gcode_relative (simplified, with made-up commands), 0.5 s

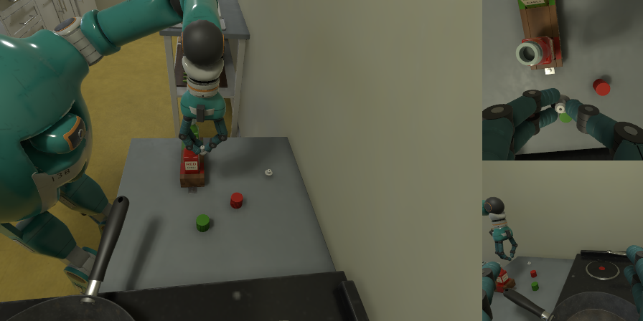R 353 -412 350, 77 64 -7, 64 -77 -6, 126, tips 0 -75 146, 12 74 147, -12 74 147. L 491 59 177, -1 0 -100, 98 21 -1, 5, tips 0 11 144, 12 -11 146, -12 -12 146. Base. Camera 654 -358 594, -12 69 -72, 96 26 9

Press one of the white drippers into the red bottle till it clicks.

T2 G91 G1 X-43.8 Y35.2 Z10.9 A0.0 B0.0 C-1.0 S0.0
